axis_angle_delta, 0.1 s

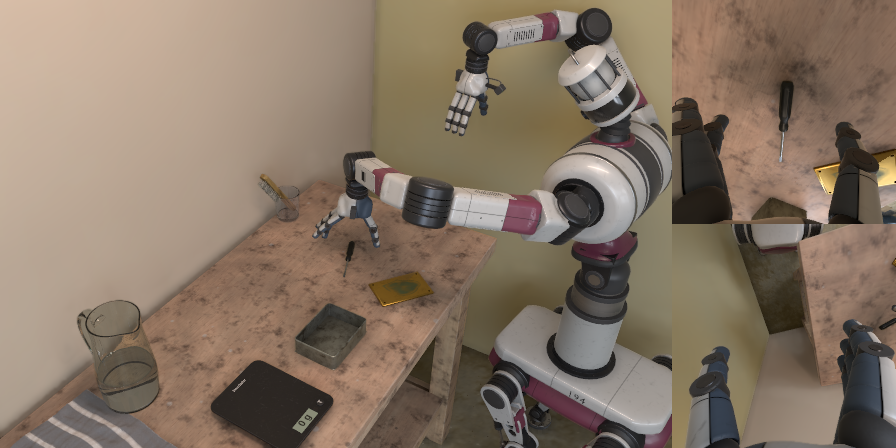R 496 8 304, 0 0 -100, 0 100 0, 126, tips 0 -75 145, 23 74 147, 0 74 147, -23 74 147. L 592 405 58, 8 5 -100, -84 -54 -9, 126, tips 0 72 146, 23 -96 135, 0 -73 147, -23 -96 134. Camera -363 1520 1144, 55 -60 -58, -74 -67 0

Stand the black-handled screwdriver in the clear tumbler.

left thumb: 0.0 0.3 -0.1; index: 0.0 -0.5 -0.5; middle: 0.0 -0.1 0.0; ring: 0.0 -0.6 -0.5
